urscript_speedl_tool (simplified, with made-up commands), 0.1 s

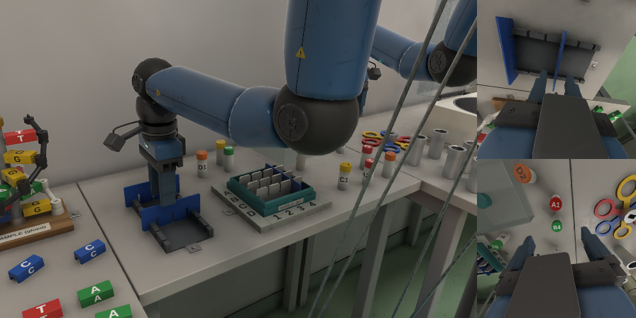R 319 327 1041, 0 100 0, 84 0 55, 94. L -138 375 640, 0 100 0, 55 0 -84, 38. Base. Camera 452, 1 42 91, 100 -3 0

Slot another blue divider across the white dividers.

right: speedl(in_tool([0.000, 0.000, 0.000, 0.00, 0.00, 0.00]), a=5)
right: rq_move(0)
left: speedl(in_tool([0.009, 0.008, 0.064, 0.00, 0.00, 0.00]), a=5)
left: rq_move(255)
set_base([0.000, 0.000, 0.00])
